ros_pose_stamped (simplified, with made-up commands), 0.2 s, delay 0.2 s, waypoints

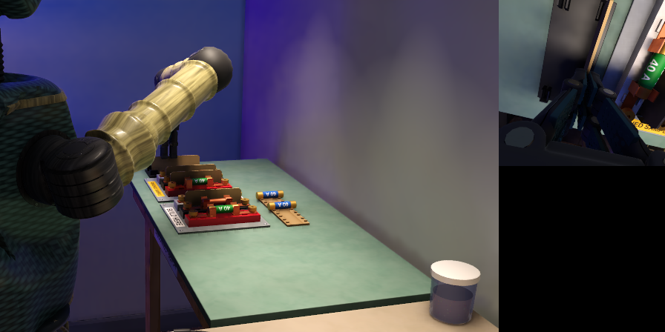R 861 211 76, 1 -1 -100, -63 -77 0, 2. Base. Camera -834 -1153 621, 82 51 -26, 54 -84 3
pose: {position: {x: 0.8610, y: 0.2108, z: 0.0759}, orientation: {x: 0.941, y: -0.337, z: 0.004, w: 0.002}}
gripper: {position: 0.0022}
base: {forward: 0.0000, left: 0.0000, turn_left: 0.000}

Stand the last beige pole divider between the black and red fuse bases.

pose: {position: {x: 0.8601, y: 0.2099, z: 0.0946}, orientation: {x: 0.942, y: -0.337, z: 0.002, w: 0.002}}
gripper: {position: 0.0000}
base: {forward: 0.0001, left: 0.0000, turn_left: 0.000}
